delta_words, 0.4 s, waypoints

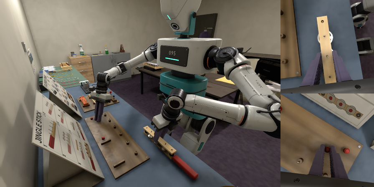R -270 478 704, -17 95 -28, -84 0 54, 14. L 81 461 514, -19 94 28, 83 0 56, 28. Base. Camera 1283, -1 40 92, 100 1 0

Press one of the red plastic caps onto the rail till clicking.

R up 8 close 14 L down 1 tipaway 0 open 12 B500500500
